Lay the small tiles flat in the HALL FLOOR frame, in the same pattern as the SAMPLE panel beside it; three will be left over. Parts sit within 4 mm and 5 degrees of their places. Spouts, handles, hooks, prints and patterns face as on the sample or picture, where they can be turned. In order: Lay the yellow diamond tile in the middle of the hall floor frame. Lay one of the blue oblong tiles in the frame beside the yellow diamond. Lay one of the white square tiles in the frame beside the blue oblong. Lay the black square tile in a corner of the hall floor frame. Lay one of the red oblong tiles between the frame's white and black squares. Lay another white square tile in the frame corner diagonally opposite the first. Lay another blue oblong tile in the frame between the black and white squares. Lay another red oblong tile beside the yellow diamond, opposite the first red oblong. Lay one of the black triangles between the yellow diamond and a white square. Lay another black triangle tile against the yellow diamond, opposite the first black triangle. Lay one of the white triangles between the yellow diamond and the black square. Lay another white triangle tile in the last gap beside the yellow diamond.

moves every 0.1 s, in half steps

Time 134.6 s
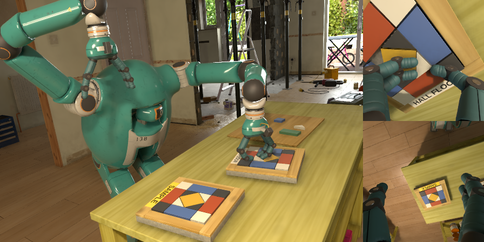C516 R442533476500600501577499564126t500425646i512574647m488574647e369494482 L550608487500600500405500469019t500520630i512483631m488483631e563545560

Lt500496498i500503499m500502500
L500498500t500501500i500499500m500500499
Lt500502500i500498500m500498500
L500498500t500503500i500497500m500497500
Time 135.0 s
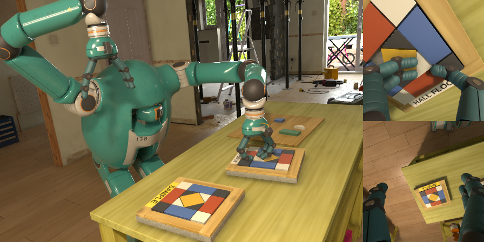C516 R442533476500600501577499564126t500425646i512574647m488574647e369494482 L550608487500600500405500469020t500520630i512483631m488483631e563545560

L500494500t500502500i500496500m500496500
L500488500
L500482500i500499500
L502480501
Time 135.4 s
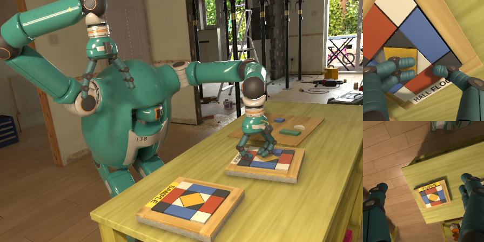C516 R442533476500600501577499564126t500425646i512574647m488574647e369494482 L550606487500600500405500469026t500522629i512479631m488479631e563544560

L513480515500498500500t500499500
L526480532500494500500t500498500
L545484556500490500500i500501500m500501500
L564488577500488500500
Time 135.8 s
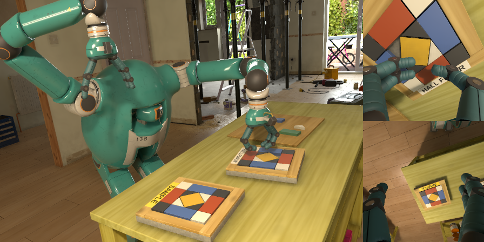C516 R442533476500600501577499564126t500425646i512574647m488574647e369494482 L556602493500600500406500465024t500521629i512480631m488479631e567542568

L577492592500486500500
L580496598500486500500
L581500600502484501500
L581500600502484501500
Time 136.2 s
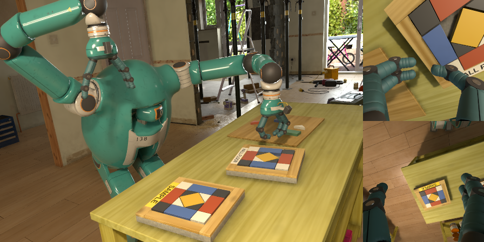C516 R442533476500600501577499564126t500425646i512574647m488574647e369494482 L574600515500600500411500455023t500521629i512480631m488480630e574540589

L583500599500484500500e508486593
L582502597500484500500e500482587
L582508597500484500500
L583512599500484500500
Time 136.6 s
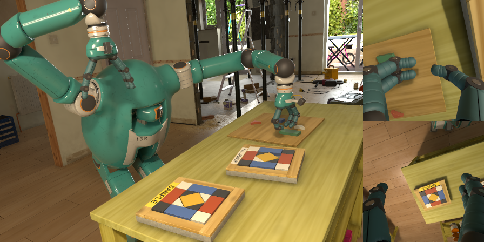C516 R442533476500600501577499564126t500425646i512574647m488574647e369494482 L592601537500600500417500444023t500521629i512480631m488480630e575537609

L582512597500484500500
L577516594502484499500
L570518586500486500500
L561518574500488500500
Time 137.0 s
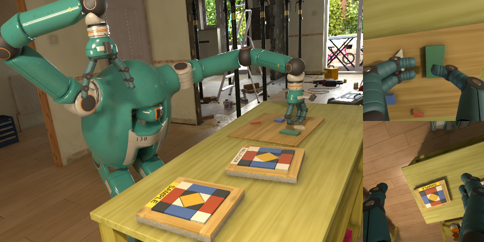C516 R442533476500600501577499564126t500425646i512574647m488574647e369494482 L609604558500600500424500435023t500521629i512480631m488480630e572536622

L545512554500492500500
L528508532502496499500
L513504515501498498500
hold
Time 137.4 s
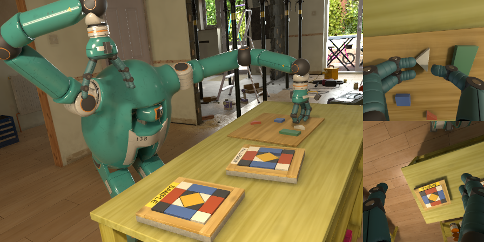C516 R442533476500600501577499564126t500425646i512574647m488574647e369494482 L616606566500600500427500431023t500521629i512480631m488480630e572536625

L500500500
hold
hold
L501506498
L501514498
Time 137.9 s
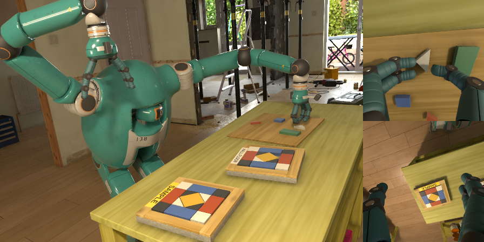C516 R442533476500600501577499564126t500425646i512574647m488574647e369494482 L616607566501600500427500431023t500521629i512480631m488480630e572536625

L502520499
L502520499
L500516500
L500512500
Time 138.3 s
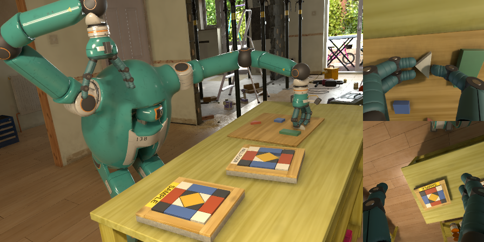C516 R442533476500600501577499564126t500425646i512574647m488574647e369494482 L616611566500600500427501431023t500521629i512480631m488480630e572538624

hold
hold
Lt500497500i500505500m500504500
Lt500496500m500505500
